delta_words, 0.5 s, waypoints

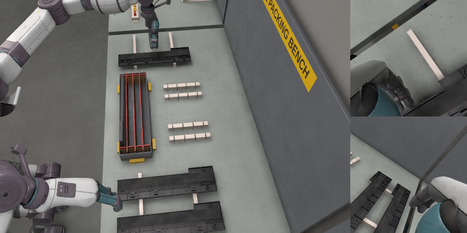R -226 747 235, 0 100 0, 99 0 11, 119, tips 21 -14 152, 30 130 154, 6 130 155. L -100 964 1119, 7 73 -67, 9 -68 -73, 38, tips 21 -29 153, 30 -87 155, 6 -88 154. Base. Camera 1048, 0 82 57, 100 0 0

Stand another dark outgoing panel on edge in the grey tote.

R right 0t500500500 L right 2 down 42 near 8 tipaway 0 open 1t500499500 B500500500
